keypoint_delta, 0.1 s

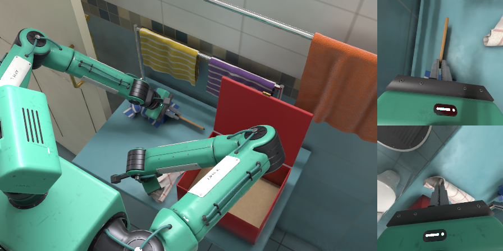R -136 1261 643, 11 98 17, -42 -11 90, 2. L -66 1289 949, 62 78 9, -47 46 -75, 7. Base. Camera 1328, -1 82 57, 100 1 0

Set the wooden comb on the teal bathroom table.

R500500500501500496498499504 L501502500502498503497502496 B500500500
